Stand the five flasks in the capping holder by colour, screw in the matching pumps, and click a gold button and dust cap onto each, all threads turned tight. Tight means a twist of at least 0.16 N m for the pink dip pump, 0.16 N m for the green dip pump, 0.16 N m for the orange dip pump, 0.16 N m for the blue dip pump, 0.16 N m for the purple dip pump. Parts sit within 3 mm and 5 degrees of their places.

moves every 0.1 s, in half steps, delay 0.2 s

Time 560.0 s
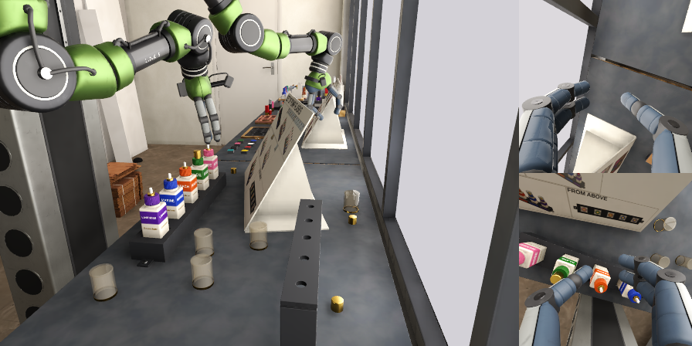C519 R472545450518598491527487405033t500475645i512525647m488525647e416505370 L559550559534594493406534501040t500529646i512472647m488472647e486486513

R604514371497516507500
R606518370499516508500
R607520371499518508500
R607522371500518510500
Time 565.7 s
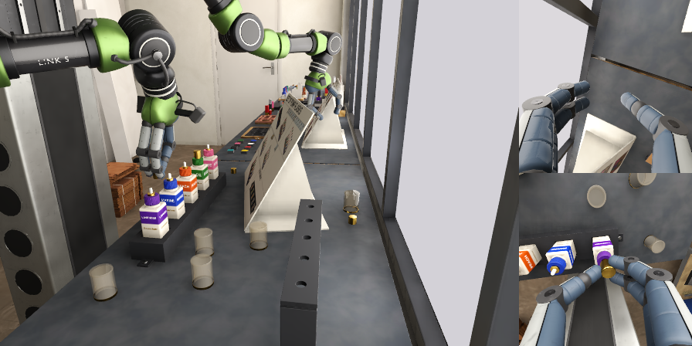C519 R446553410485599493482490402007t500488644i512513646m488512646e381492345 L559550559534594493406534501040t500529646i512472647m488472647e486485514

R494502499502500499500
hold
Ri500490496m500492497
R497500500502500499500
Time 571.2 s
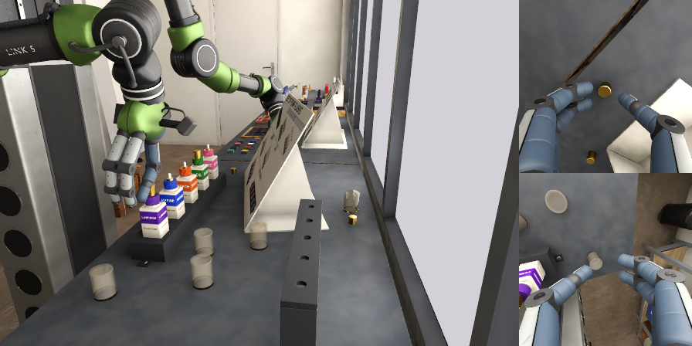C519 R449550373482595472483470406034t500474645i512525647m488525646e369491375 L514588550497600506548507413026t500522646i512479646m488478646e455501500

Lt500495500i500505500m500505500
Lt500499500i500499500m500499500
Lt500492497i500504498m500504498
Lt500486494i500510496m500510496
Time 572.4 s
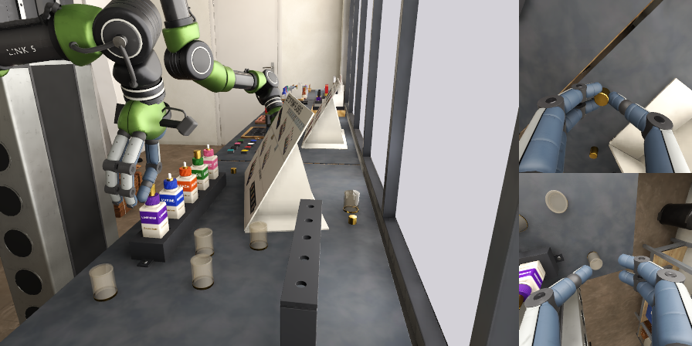C519 R449550373482595472483469406034t500474645i512525647m488525646e369491375 L512574553503599511553508415007t500511644i512487646m488486646e449503494

L456334480518498494500
L464350440517502500500
L472372399518506504500
L482402365516512508500
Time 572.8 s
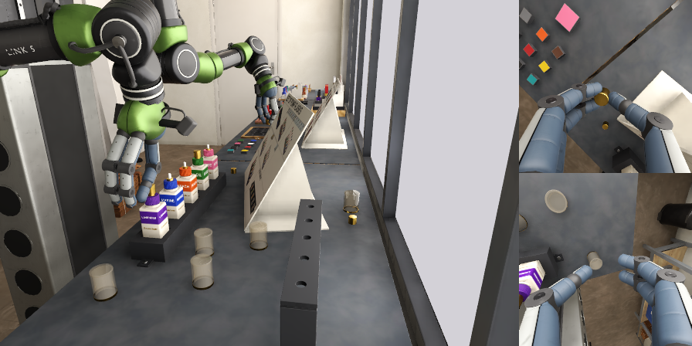C519 R449550373482594472483469406034t500474645i512525647m488525646e369491375 L505547551508597522555514418007t500511644i512487646m488486646e441505484

L489430341514516512500
L489456328509522516500
L488476323506528518500
L484492324501534522500
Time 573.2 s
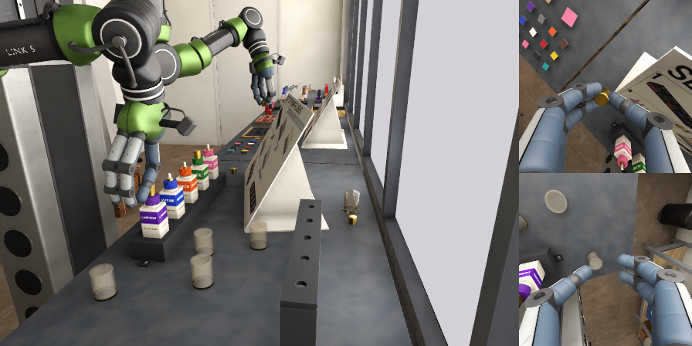C519 R449550372482595472483470406034t500474645i512525647m488525646e369491375 L502533523504595530545526414007t500511644i512487646m488486646e429504473

L478504323498538521500
L469514327494542522500
L460522329491546521500t500486494i500514494m500516493
L445528335488552521500
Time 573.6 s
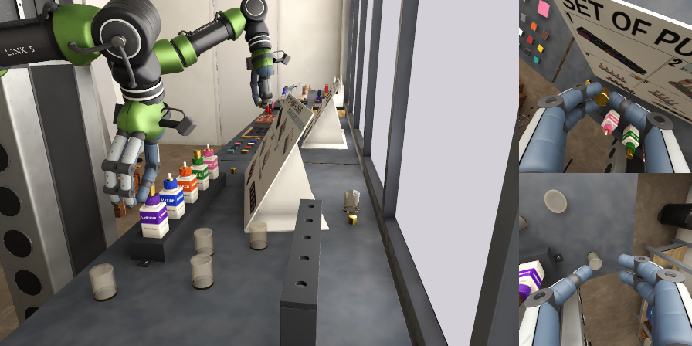C519 R449550372482595472483470406034t500474645i512525647m488525646e369491375 L499533498499595531525530408007t500511644i512487646m488486646e417502475

L431534340485556521500
L413540353483560517500
L396544366479562515500t500485493i500510496m500517493
L378548386477564512500
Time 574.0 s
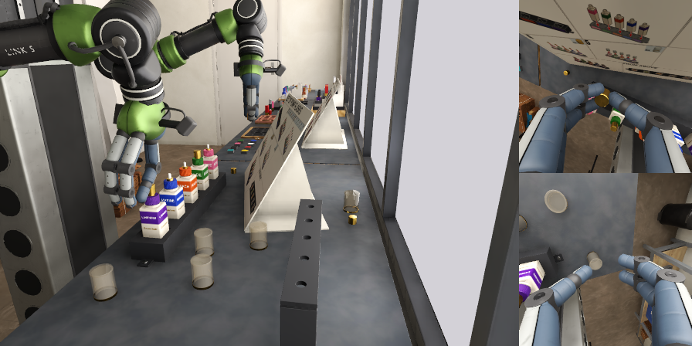C519 R449550372482595473483470406034t500474645i512525647m488525646e369491375 L489538471497597526493525404006t500511644i512491644m488486646e409500485

L360550409474566509500
L354550435472564505500
L360550463472558503500
L387546483476550500500
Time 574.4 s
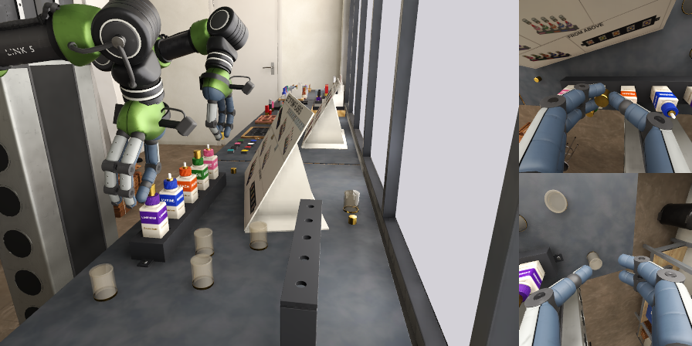C519 R449550372482595473483470406034t500474645i512525647m488525646e369491375 L468546454499599514457513411006t500511644i512491644m488486646e400493502

L420542496482538498500i500508497m500518492
L453532500487526499500
hold
hold
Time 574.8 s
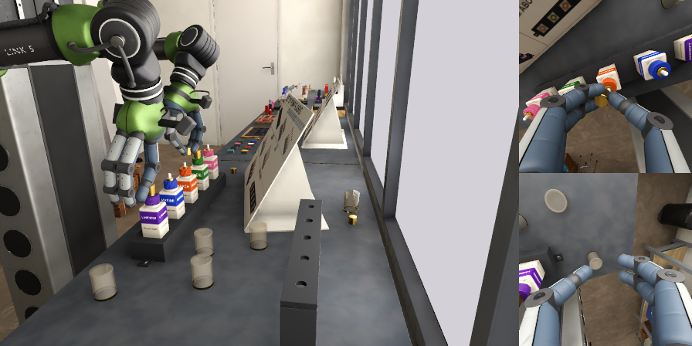C519 R449550373483595473483470406034t500474645i512525647m488525646e369491375 L452553452502600503436504423006t500511644i512491645m488486646e394486515

L497502500
hold
hold
L499502498505500494500
L500502497511500487500
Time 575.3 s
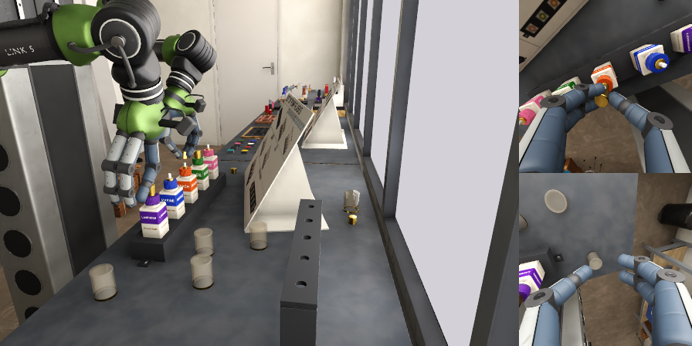C519 R449550372483595473483470406034t500474645i512525647m488525646e369491375 L451554452502600502434502425006t500511644i512491645m488486646e393486515

L499504496515500484500
L499506496516500481500
L499512496512500486500
L500518497
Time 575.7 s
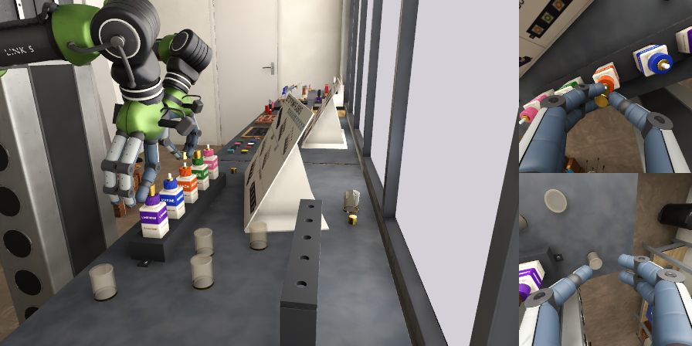C519 R449550372483595473483470406034t500474645i512525647m488525646e369491375 L451555452510599509435513425006t500511644i512491645m488486646e402485525

L499520498i500507497m500519491
L499520498
L499518498
L500516500
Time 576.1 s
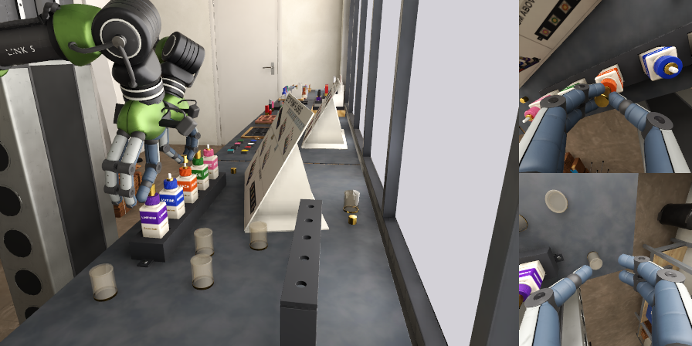C519 R449550373483595473483470406034t500474645i512525647m488525646e369491375 L451558451513598512436518426006t500511644i512491645m488486646e407486528

L500516500
L500516500
hold
hold
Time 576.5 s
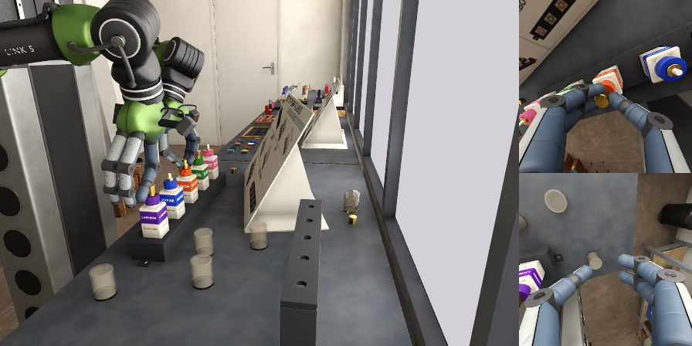C519 R449550372483595473483470406034t500474645i512525647m488525646e369491375 L451560451513598512436518425005t500511644i512491644m488486646e407486527

L501510502500500500500
Lt500487495i500507498
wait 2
L501504502t500493498i500504499m500510497
L501502502t500500499i500500499m500501500
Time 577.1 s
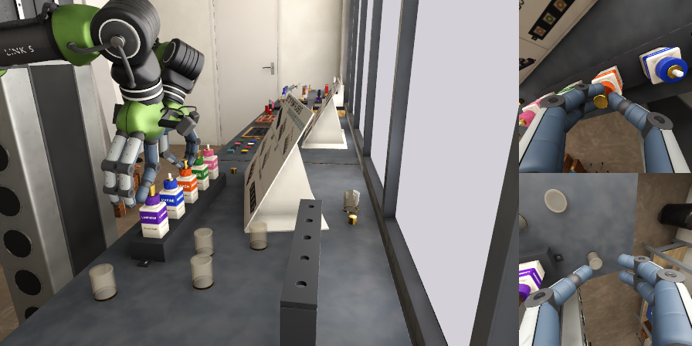C519 R449550372483595473483470406034t500474645i512525647m488525646e369491375 L451560451513598512436518425005t500510644i512490645m488486646e407486527

L500500500t500501500i500499500m500499500
L501498502t500502500i500497500m500498500
L506480501501492502500t500503500i500496500m500497500
L514458499501482504500t500509501i500490501m500492500
R500500500 L539436499501468504500t500513501i500487502m500490500
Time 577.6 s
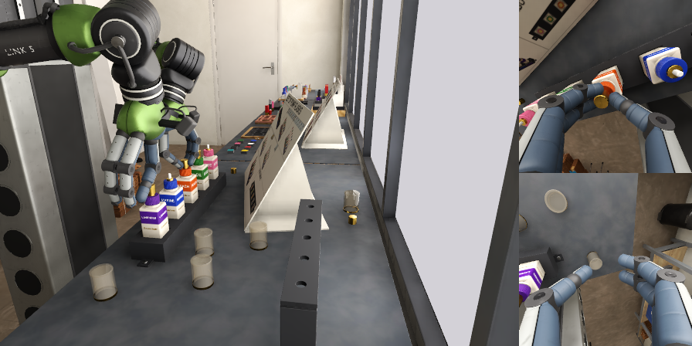C519 R449550372483595473483470406034t500474645i512525647m488525646e369491375 L452559451512598512437517424013t500515644i512487645m488482646e407486527

L570424501502456506500m500494500
L604426511503446508500i500494501m500498500
L631434524503440508500t500502500
L645448543504436505500
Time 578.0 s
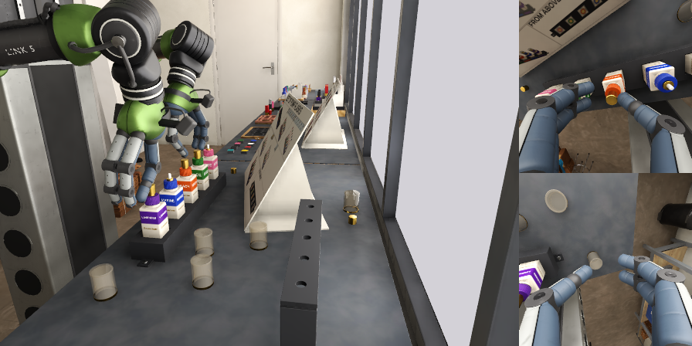C519 R449550373483595472483469406034t500474645i512525647m488525646e369491375 L461548452506599515454516413034t500526645i512476646m488474646e400489514

L647462564502436503500
L634476590503440500500
L619490614502442499500
L590504635500444497500
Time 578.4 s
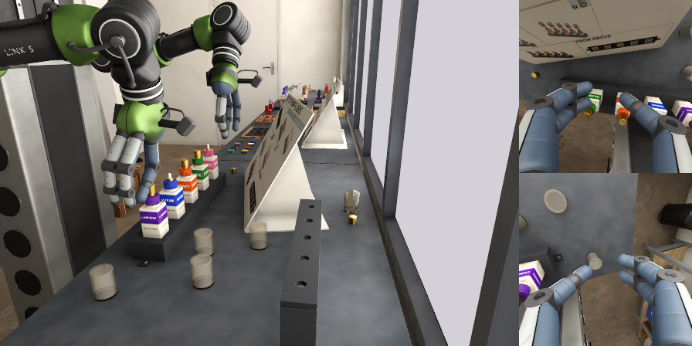C519 R449550372483595473483470406034t500474645i512525647m488525646e369491375 L484541461498599516488515402034t500526645i512475646m488475646e405498489

L562518648499448496500
L528532655496452495500
L502542656495456494500
L477554652494460492500
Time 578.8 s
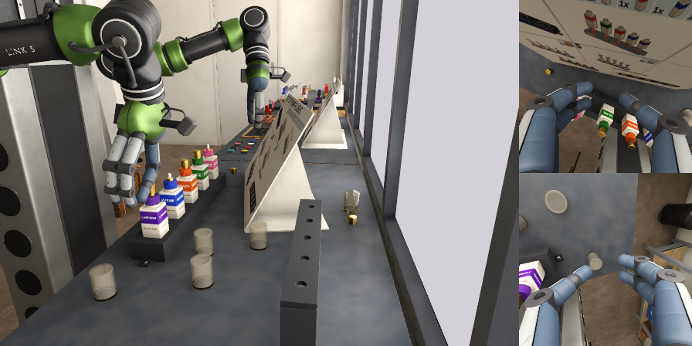C519 R449550372483595473483470406034t500474645i512525647m488525646e369491375 L497543487494599512522513403034t500526645i512475646m488475646e414501476

L458564646493462490500
L445574639493464490500
L435584628491468491500
L429594618491470491500
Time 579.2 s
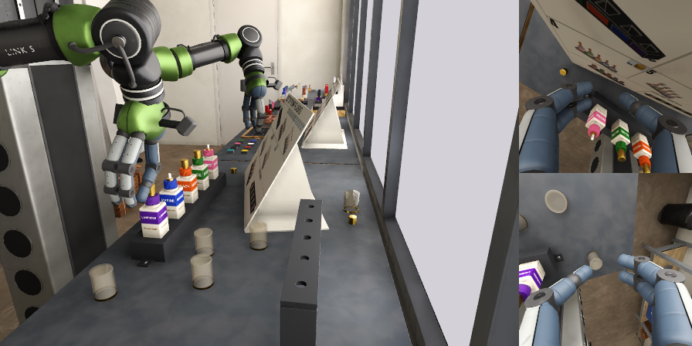C519 R449550372483595473483470406034t500474645i512525647m488525646e369491375 L491554512498600505543505410034t500526645i512475646m488475646e421502466

L426604605489472491500
L432610586490474493500
L441612565490478493500
L459598542492484496500
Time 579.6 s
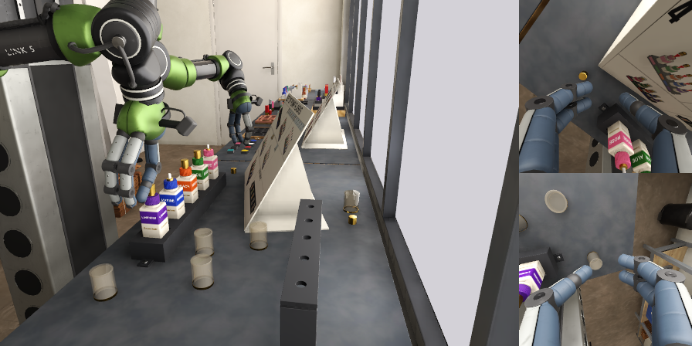C519 R449550373483595473483470406034t500474645i512525647m488525646e369491375 L479571529503600498557496418034t500526645i512475646m488475646e432503466

L475578523493488497500
L489546508
L496522501
hold
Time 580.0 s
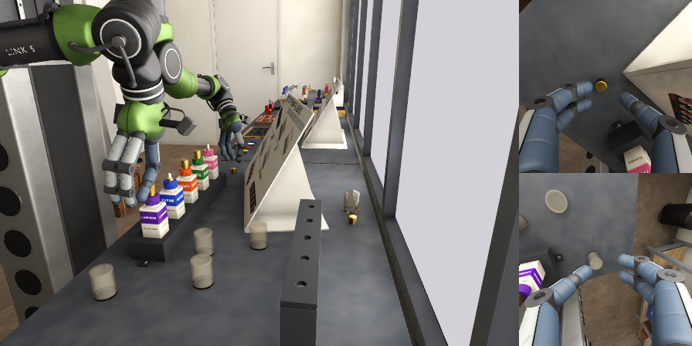C519 R449550373483595473483470406034t500474645i512525647m488525646e369491375 L475583533505600494563492422034t500526645i512475646m488475646e436504471

hold
hold
L500516500503500500500
L500532500t500497500i500504500m500504500
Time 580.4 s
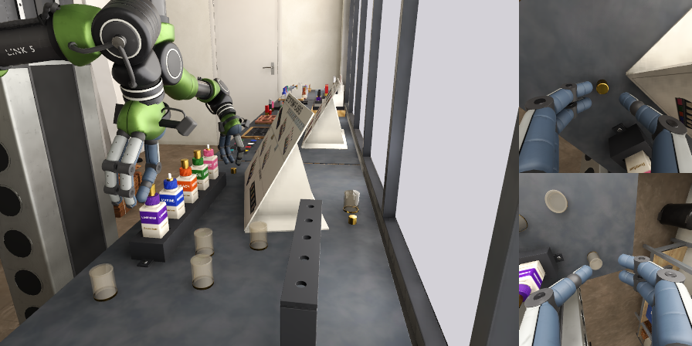C519 R449550373483595473483470406034t500474645i512525647m488525646e369491375 L475584533505600494563492423034t500526645i512475646m488475646e436504472

L500542500t500489500i500512500m500512500
L500538500t500489500
L500526500t500489500i500510500m500511500
Lt500496499i500504499m500504499
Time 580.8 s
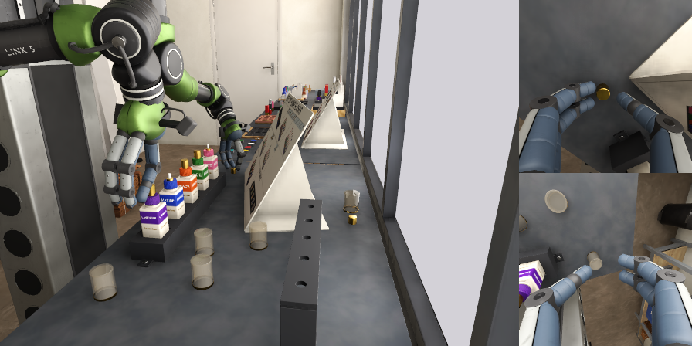C519 R449550373483595473483470406034t500474645i512525647m488525646e369491375 L475589533504600495563493422018t500518645i512484647m488483647e436504473

Lt500490496i500508497m500508497
Lt500484492i500513494m500512494
Lt500483492i500513494m500513494
Li500513495m500513495
